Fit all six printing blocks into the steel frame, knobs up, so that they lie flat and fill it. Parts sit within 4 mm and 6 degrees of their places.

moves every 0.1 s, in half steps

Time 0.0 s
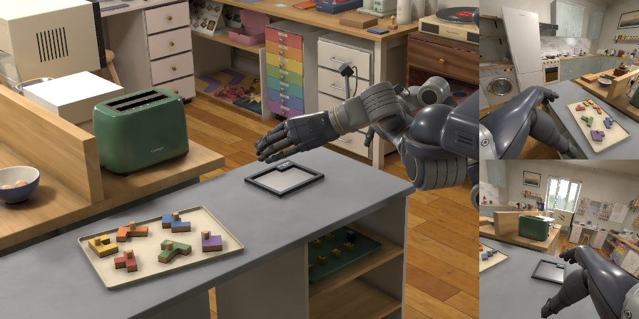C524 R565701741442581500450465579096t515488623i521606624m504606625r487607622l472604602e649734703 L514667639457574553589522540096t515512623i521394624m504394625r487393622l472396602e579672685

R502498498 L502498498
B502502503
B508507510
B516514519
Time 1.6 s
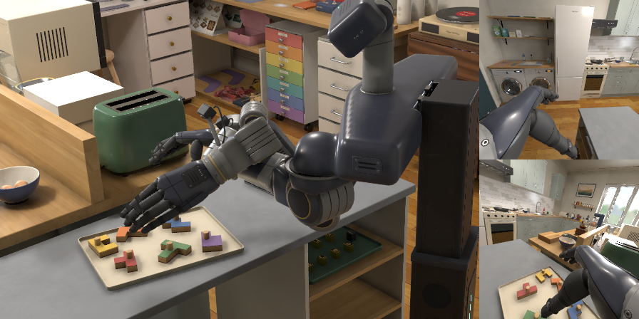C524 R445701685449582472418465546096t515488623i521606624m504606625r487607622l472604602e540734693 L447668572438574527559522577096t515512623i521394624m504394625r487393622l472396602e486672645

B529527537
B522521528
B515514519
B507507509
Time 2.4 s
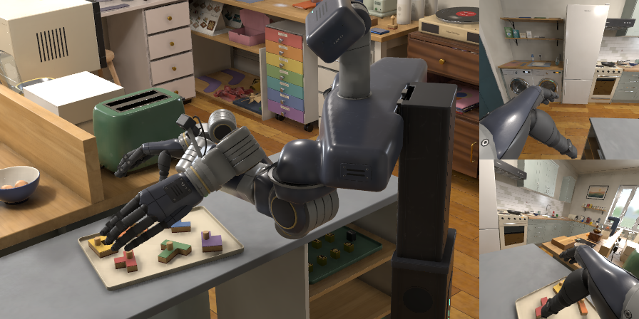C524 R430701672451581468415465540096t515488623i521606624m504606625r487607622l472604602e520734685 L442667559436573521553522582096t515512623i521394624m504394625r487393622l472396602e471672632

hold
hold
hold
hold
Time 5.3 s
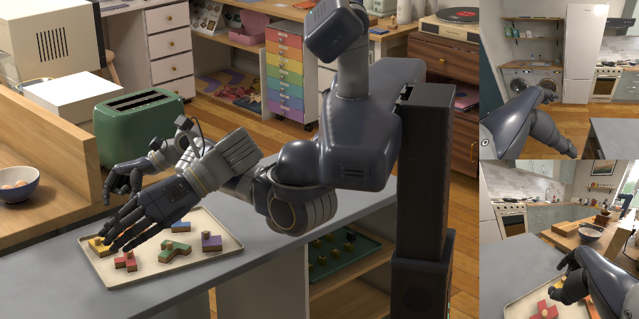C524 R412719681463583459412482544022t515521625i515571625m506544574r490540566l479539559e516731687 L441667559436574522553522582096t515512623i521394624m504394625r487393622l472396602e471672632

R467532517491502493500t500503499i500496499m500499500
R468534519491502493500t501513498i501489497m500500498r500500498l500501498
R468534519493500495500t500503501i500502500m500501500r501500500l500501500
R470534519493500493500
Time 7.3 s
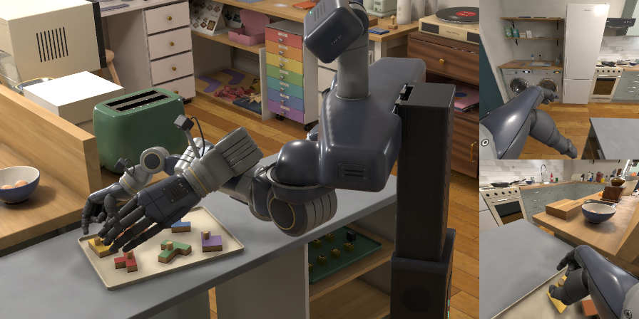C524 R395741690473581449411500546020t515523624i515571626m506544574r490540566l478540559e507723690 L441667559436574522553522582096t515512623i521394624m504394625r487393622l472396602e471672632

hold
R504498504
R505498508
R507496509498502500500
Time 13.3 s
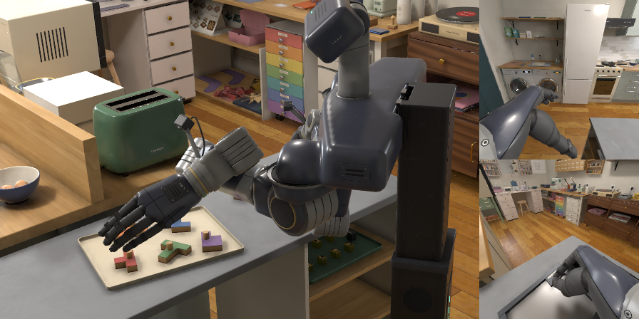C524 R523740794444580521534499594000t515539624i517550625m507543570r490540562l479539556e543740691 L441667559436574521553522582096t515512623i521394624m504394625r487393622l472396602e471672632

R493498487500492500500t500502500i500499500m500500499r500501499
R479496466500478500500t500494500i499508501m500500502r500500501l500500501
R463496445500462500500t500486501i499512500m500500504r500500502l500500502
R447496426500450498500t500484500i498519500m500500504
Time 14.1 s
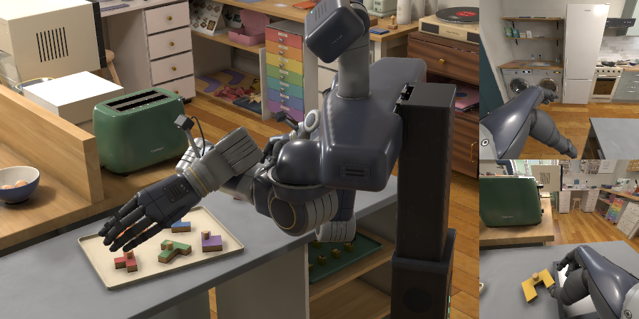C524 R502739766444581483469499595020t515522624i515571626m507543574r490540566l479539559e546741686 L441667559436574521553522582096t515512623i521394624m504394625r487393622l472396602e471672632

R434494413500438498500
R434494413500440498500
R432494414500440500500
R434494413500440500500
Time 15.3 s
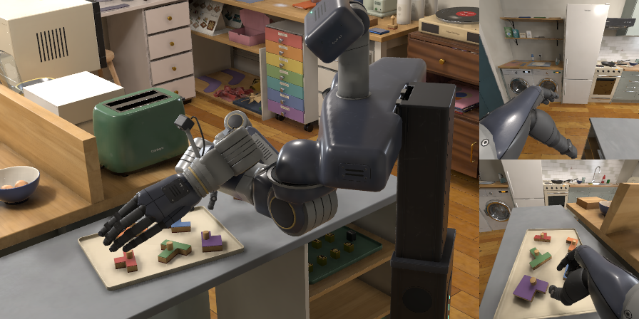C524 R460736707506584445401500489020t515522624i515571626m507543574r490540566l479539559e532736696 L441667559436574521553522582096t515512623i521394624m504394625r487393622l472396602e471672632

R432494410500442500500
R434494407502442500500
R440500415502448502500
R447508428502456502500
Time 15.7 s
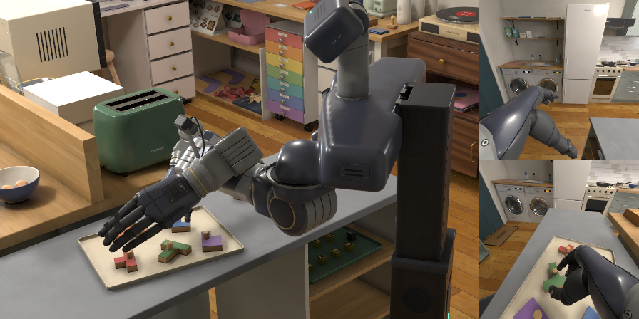C524 R447736688528584454414500449020t515522624i515571626m507543574r490540566l479539559e518728699 L441667559436574521553522582096t515512623i521394624m504394625r487393622l472396602e471672632

R463514447500468502500
R479520468500484502500
R491518485500494502500
R500510496
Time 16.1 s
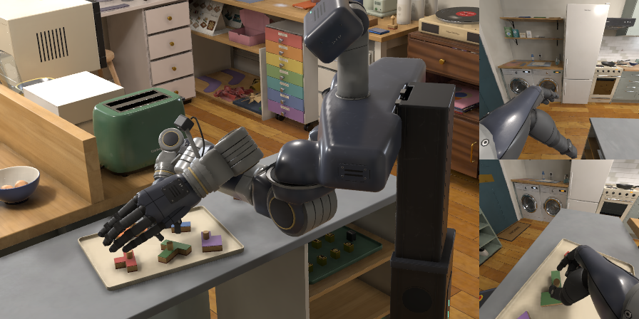C524 R442740682533584458421500439020t515522624i515571626m507543574r490540566l479539559e512725698 L441667559436574522553522582096t515512623i521394624m504394625r487393622l472396602e471672632

R502504500
hold
hold
R502500500t500501500i500499500
R500510500500502500500t500505500i500494500
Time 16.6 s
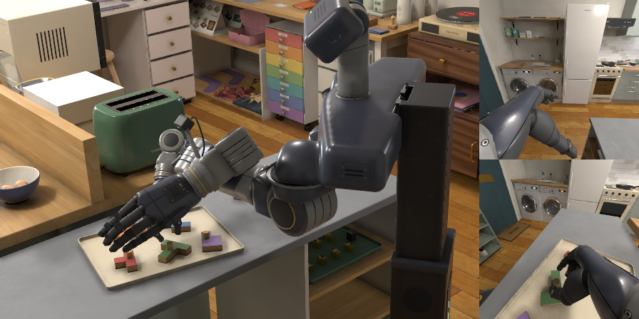C524 R442741682533584457421500439020t515522624i515571626m507543574r490540566l479539559e512725698 L441667559436574522553522582096t515512623i521394624m504394625r487393622l472396602e471672632

R500520502
R502526502t500505500i500494500
R502526500t500504500i500494500
R502520498t500504500i500494500
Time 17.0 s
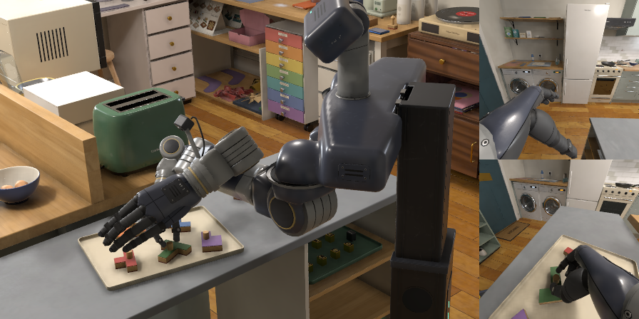C524 R442746683533584457420500440011t515528624i515564626m507543574r490540566l479539559e513726698 L441667559436574522553522582096t515512623i521394624m504394625r487393622l472396602e471672632

R502512498t500504500i501494500
R502506500t500504500i501494500
R502502500t500504500i501494500
Rt500502500i500496499
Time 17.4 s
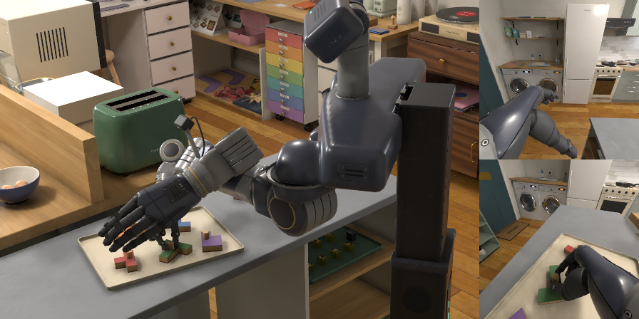C524 R442748683533584457420500440005t515531625i516559626m507543574r490540566l479539559e514726698 L441667559436574522553522582096t515512623i521394624m504394625r487393622l472396602e471672632

Rt501506498i501492497m500500498r500500498l500500499
Rt501510497i502489496m500500497r500500497l501500497
Ri502490496m500500497
Rt500509498i501492498m500500497r500500497
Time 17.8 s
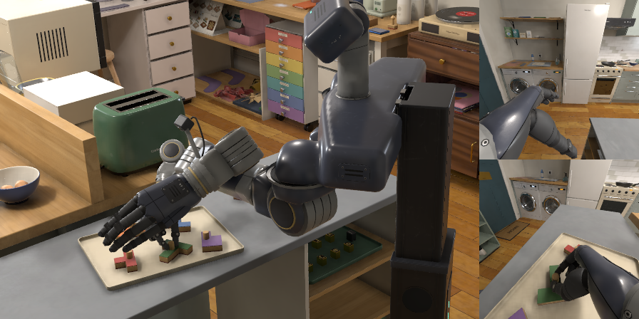C524 R442748683533584457420500440004t515531624i516557626m507543571r490540563l479539557e514726698 L441667559436574522553522582096t515512623i521394624m504394625r487393622l472396602e471672632

R502490498t500506499i500495499m500500497r500500497l500500498
R502478500m500500497l500500498
R504464502500506500500i501494498m500500497r500501498l500501498
R511454509500516500500
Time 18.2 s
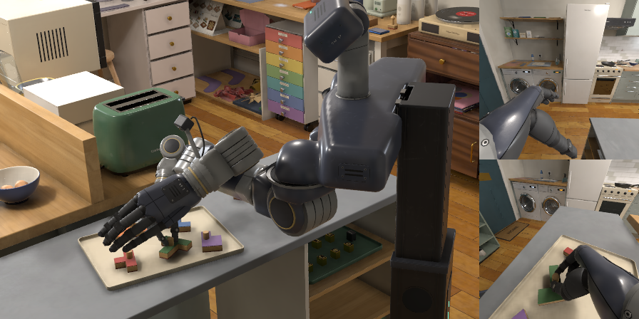C524 R442744683532584457419500441005t515531625i516558626m507544568r490540561l479539555e514726698 L441667559436574522553522582096t515512623i521394624m504394625r487393622l472396602e471672632

R529452530500542500500
R551456552500566500500
R564470565498578500500t502507498m500500501
R568484568498580500500t502508498i501493498m500501500
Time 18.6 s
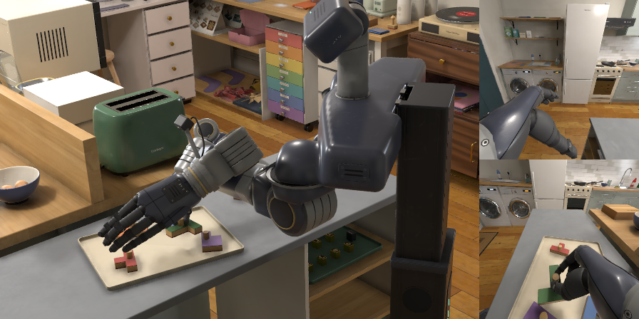C524 R450735693510584447402500481005t515531625i516558626m507544567r490541560l479540554e526734694 L441667559436574522553522582096t515512623i521394624m504394625r487393622l472396602e471672632

R568496568498580500500i501492498m500501499r500501499l500500499
R566500568500580500500t501509497i501491497m500501498r500501498l500501498
R566500568500580498500t501510497i502490496m500500497
R568500566500578498500t501511497i502489496r500501498l500501498
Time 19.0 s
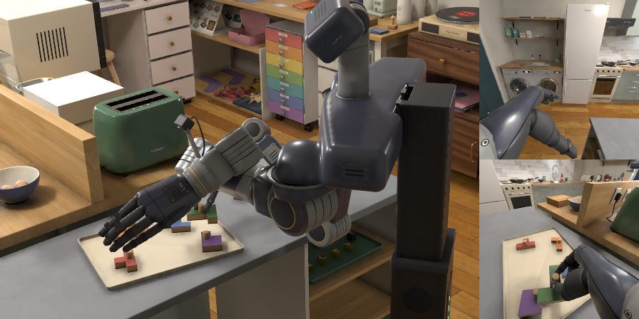C524 R464735708477584450409500541005t515531624i516557626m507545566r490542558l478541553e543741683 L441667559436574521553522582096t515512623i521394624m504394625r487393622l472396602e471672632

R568500566500578500500m500500498r499501498
R566500564500580500500
R564500565500580500500m500501499
R562500563502580500500
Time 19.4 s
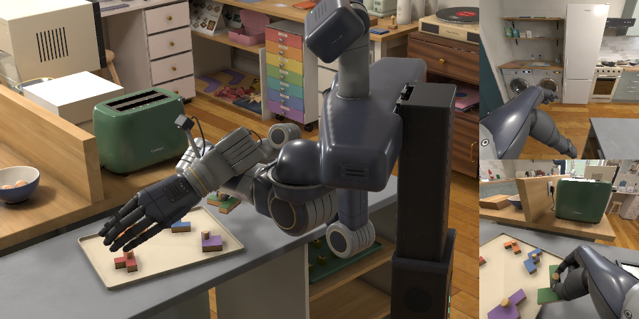C524 R477735724453583472449500586005t515532624i516558626m507545564r490542557l478541551e556743672 L441667559436574522553522582096t515512623i521394624m504394625r487393622l472396602e471672632

R562500563502580500500
R562500563500580500500
R560502563500580498500
R558502563500580498500
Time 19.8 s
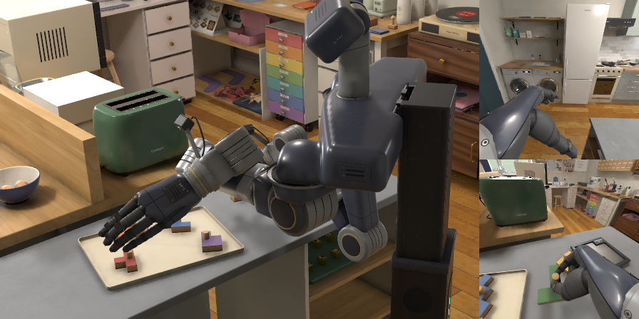C524 R491735739445583504507500600005t515532624i516558626m507546563r490542557l478541551e561742668 L441667559436574522553522582096t515512623i521394624m504394625r487393622l472396602e471672632

R556500563502580500500
R556500563502580500500
R554502566500580498500
R554504566500582498500
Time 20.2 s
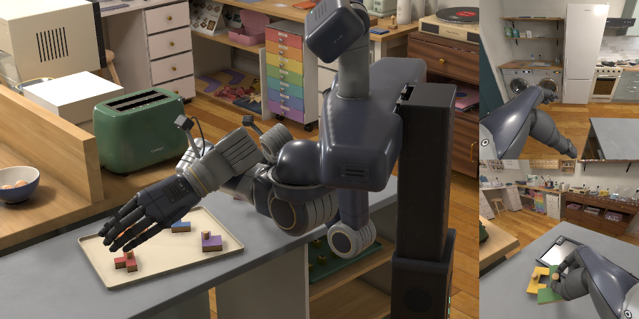C524 R504735755457583535563500578005t515532624i516558626m507546563r490542557l478541551e553743674 L441667559436574522553522582096t515512623i521394624m504394625r487393622l472396602e471672632

R552508566500582498500
R550512564500578498500
R541520551500558498500
R529526534500536498500
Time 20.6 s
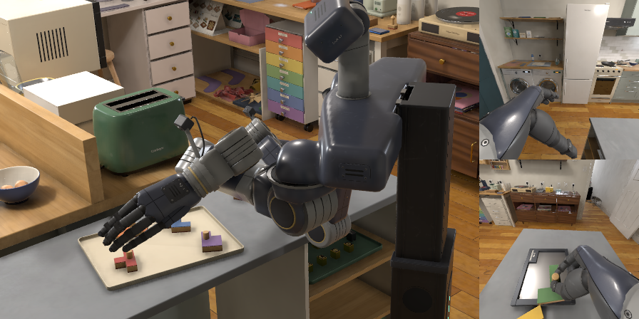C524 R515738769482583552594499534005t515532624i516558626m507546563r490542557l478541551e541741684 L441667559436574522553522582096t515512623i521394624m504394625r487393622l472396602e471672632

R515524515500518500500t501510497i501491497m500500499r500501499
R504516504t502506498i501494498m500499500
R502510498t501505499i500495499m500499502r500500501l501500501
R500504498i501495499m500499503r500499503l501499502
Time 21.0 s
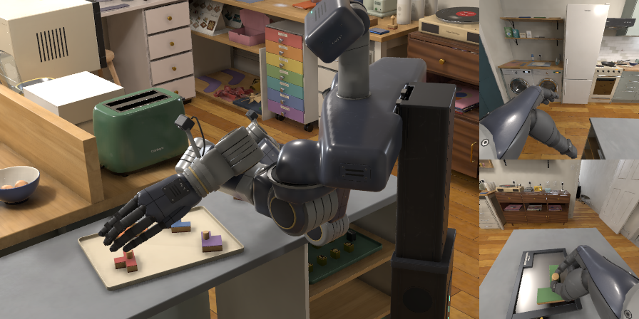C524 R517742771486583554597499526005t516531624i516558626m507545563r490543556l478541551e540741685 L441667559436574522553522582096t515512623i521394624m504394625r487393622l472396602e471672632

R500500498m500499503
Rm500499503r500499502l500499502
hold
hold
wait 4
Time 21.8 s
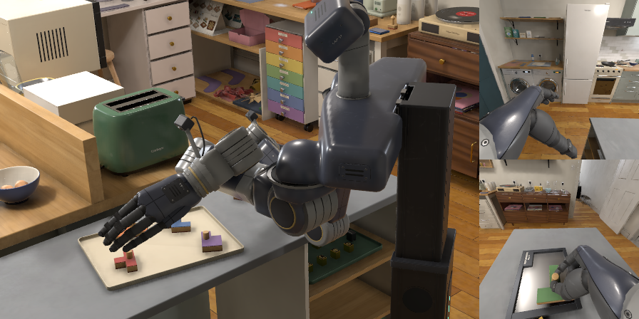C524 R517742771486583553596499526005t515531625i516558626m507543568r490542560l478540554e540741685 L441667559436574521553522582096t515512623i521394624m504394625r487393622l472396602e471672632

R502500498496498500500
R502502498492496501500
R502506498494498501500
R502512498
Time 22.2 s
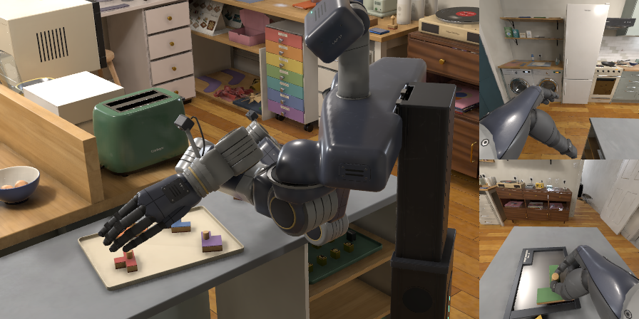C524 R517743771485585550596500528005t515531625i516558626m507543568r490542560l478540554e540741685 L441667559436574522553522582096t515512623i521394624m504394625r487393622l472396602e471672632

R502514498
R502512498
R500512496
R499510494
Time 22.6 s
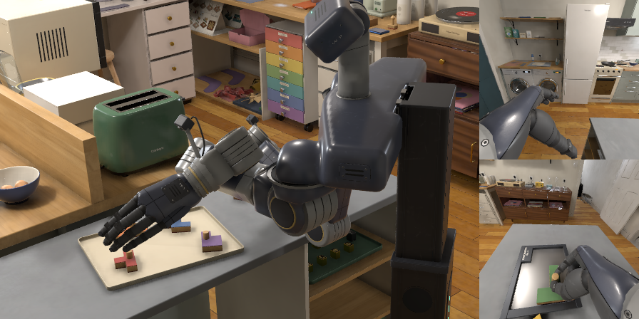C524 R517747771485585550596500528005t515531625i516558626m507543568r490542560l478540554e541741684 L441667559436574522553522582096t515512623i521394624m504394625r487393622l472396602e471672632

R500506496
R502504498
R502502498
hold
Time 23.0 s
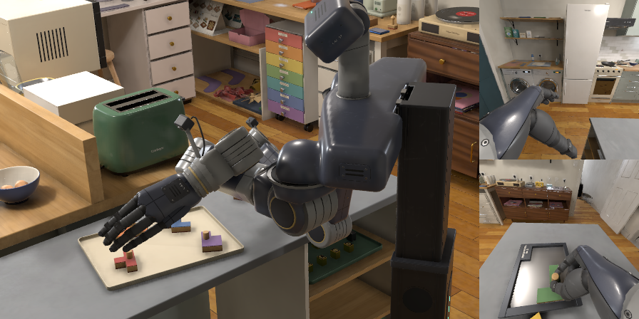C524 R517748770485585550596500528005t516531625i516558626m507543568r490542560l478540554e542741683 L441667559436574522553522582096t515512623i521394624m504394625r487393622l472396602e471672632

hold
R502500498t500503499i500497499
Rt499500500i500499500
Rt500498500i500502500
R502496498t500497500i500503500
R500484498t500496500i499504500
R498468498500496500500t500493500i499510500m500500502r500500502l500500501
R486450495500474500500t500492500i499511499l500500502
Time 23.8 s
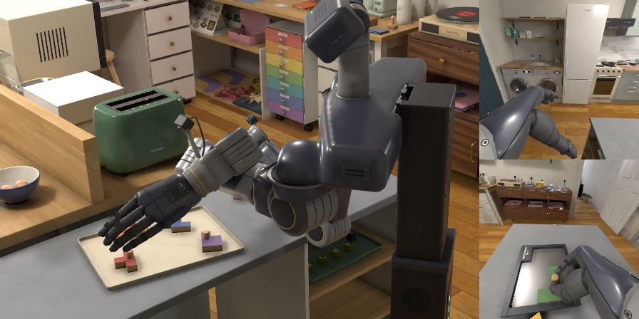C524 R516745770485585550596500529012t515526625i515563626m507544568r490542560l478540554e541741684 L441667559436574521553522582096t515512623i521394624m504394625r487393622l472396602e471672632

R469442493502452500500t500496500m499501503l500500503
R451456488502438502500m499500502r500500502
R436476486502430502500i500501500m500500502r500500502
R430492484504426502500m500500502r500500502l501500502
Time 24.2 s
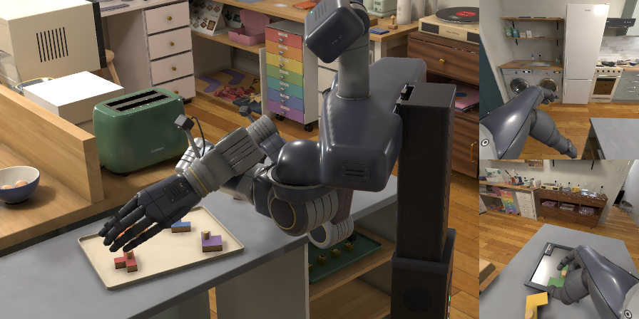C524 R505736768464585539574500567020t515522625i515572625m506544571r490541563l478540557e543742683 L441667559436574522553522582096t515512623i521394624m504394625r487393622l472396602e471672632

R429502486504428504500m500500502r500500502
R439510487502436504500m500500502
R451516490500448502500m500500502l500499501
R471522494500468502500r500499501
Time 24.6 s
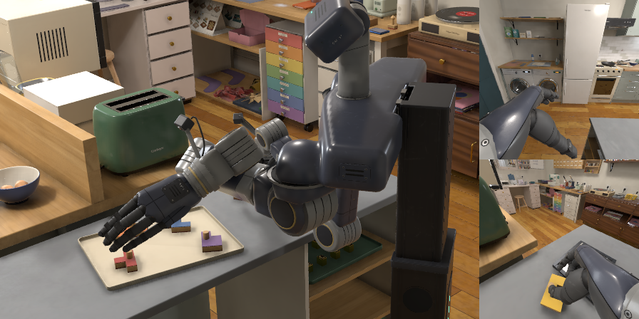C524 R491738764449584519535500594020t515522625i515572625m506543573r490541564l479540559e547742680 L441667559436574522553522582096t515512623i521394624m504394625r487393622l472396602e471672632

R488524497500486502500
R498518498500496502500r500499501
R500508498
Rl501500500
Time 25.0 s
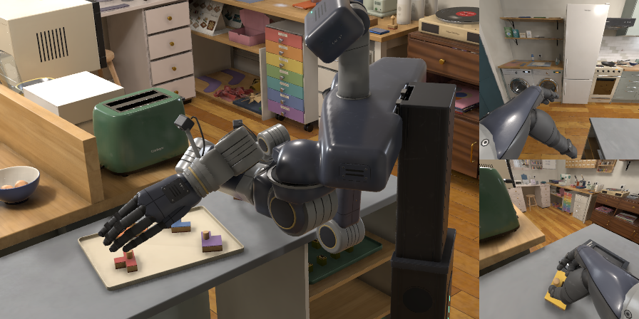C524 R489741764447583516529500596020t515522625i515572625m506544574r490540565l478539559e549743678 L441667559436574522553522582096t515512623i521394624m504394625r487393622l472396602e471672632

hold
hold
R504510500t500506500i500495500
R504520500
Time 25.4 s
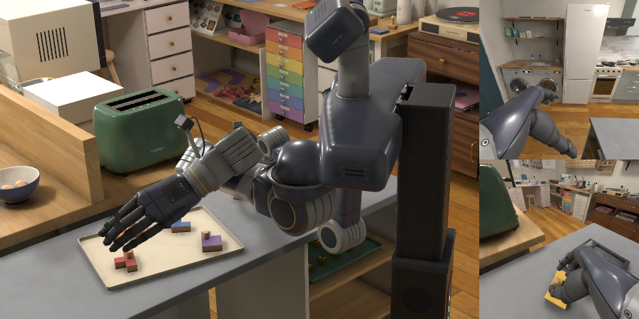C524 R489743764447583516529500596017t515525625i515570625m506544574r490540566l479539559e549743678 L441667559436574522553522582096t515512623i521394624m504394625r487393622l472396602e471672632

R504526500t500506500i500495500
R502524500t500505500i500495500
R502518500t499505500i500495500
R502512498t499505500i500495500
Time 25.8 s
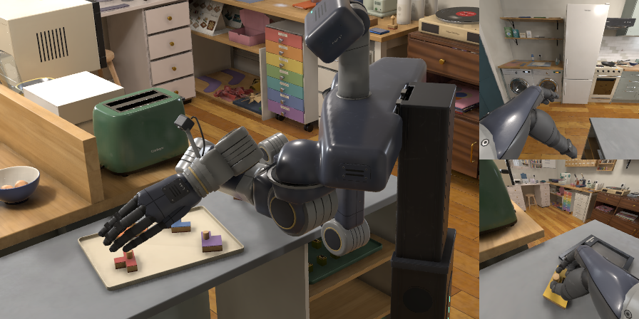C524 R489748764447583516529500596007t515531625i515564626m506544574r490540566l479539559e552743676 L441667559436574522553522582096t515512623i521394624m504394625r487393622l472396602e471672632

R502506498t500505500i501494500
R500502498t500505500i500494500
R500500500500498500500t500501500i500498500
Rt501505498i501495498
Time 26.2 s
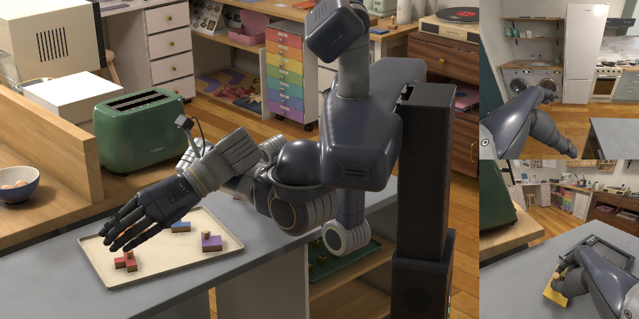C524 R489749764447583515528500596004t515533625i515561626m506544574r490540566l479539559e552743675 L441667559436574522553522582096t515512623i521394624m504394625r487393622l472396602e471672632

Rt501510496i502491496m500500497r500500497l500500498
R502500498t501512496i502490496
R502496498m500500497r500500497l501500497
R502488498m500500497r500500497l501501497
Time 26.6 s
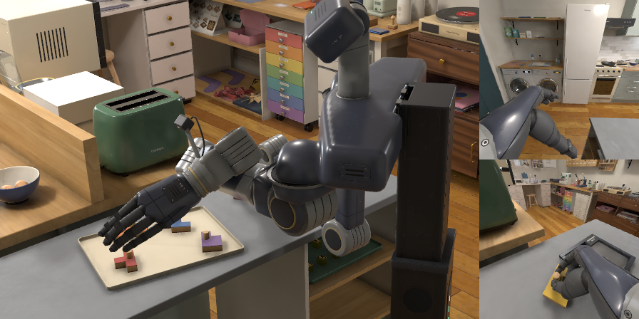C524 R489749764447583515528500596003t515534624i516560625m506544571r490540563l479539557e552743675 L441667559436574521553522582096t515512623i521394624m504394625r487393622l472396602e471672632

R502480498m500500497
R502466500m500500497r500500497l500500498
R506452503500502500500m500500497r500500497l500500498
R528446520500512500500
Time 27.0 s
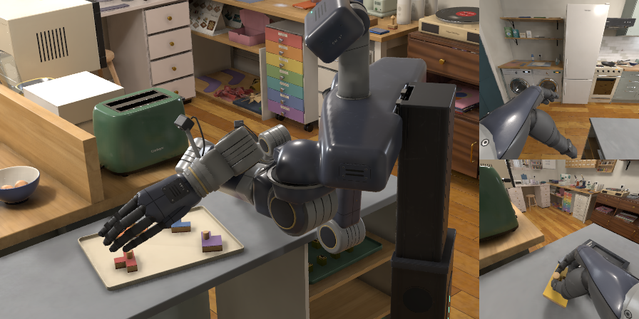C524 R490741765447583516530500596003t515534624i516560625m507544567r490540559l479540554e549743678 L441667559436574522553522582096t515512623i521394624m504394625r487393622l472396602e471672632

R550448538500522500500m500500497r500501497l500501498e477494536
R565462552500526502500e483494536
R574482560500528502500m500500497l500501498
R576496562500528500500
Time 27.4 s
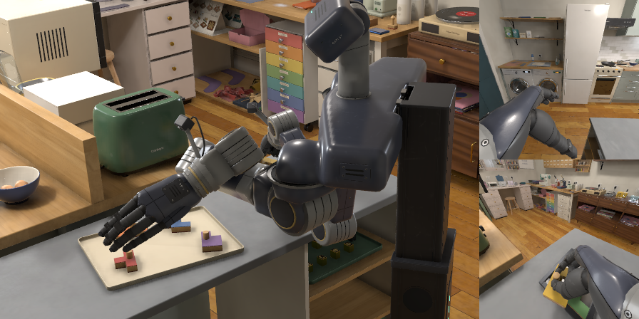C524 R505734778451583526548501588003t515534624i516560625m507544564r490541557l478541552e545741685 L441667559436574522553522582096t515512623i521394624m504394625r487393622l472396602e471672632

R578500559502528500500m500501498r500501499l500501499
R576506560502528500500
R571514556500526500500
R554520541500518500500t502510497r499502499
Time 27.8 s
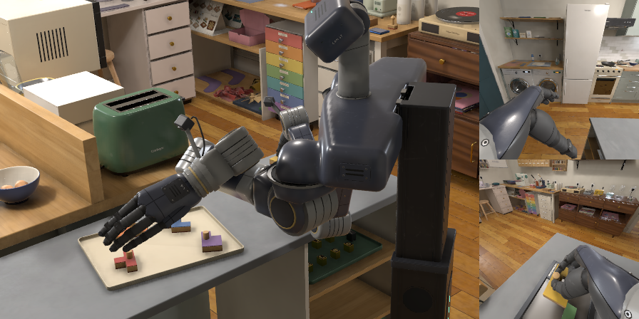C524 R520737791457583535564501577003t515534624i516560625m507545563r490542556l478542551e543740690 L441667559436574522553522582096t515512623i521394624m504394625r487393622l472396602e471672632

R534526525502510500500
R515522511502506500500
R504514500
R502508496
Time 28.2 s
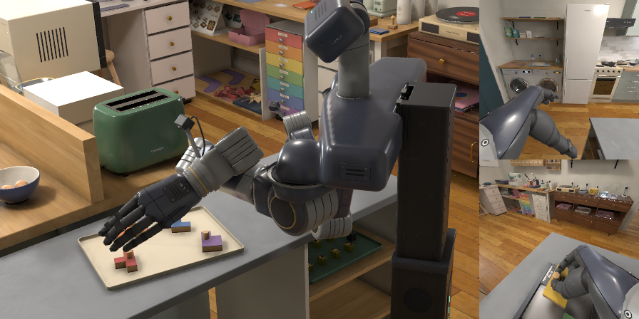C524 R523741794458583537567500574003t515534624i516560625m507545563r490543556l478542551e544740689 L441667559436574521553522582096t515512623i521394624m504394625r487393622l472396602e471672632

hold
R502500498
hold
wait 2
R500500498498498498500
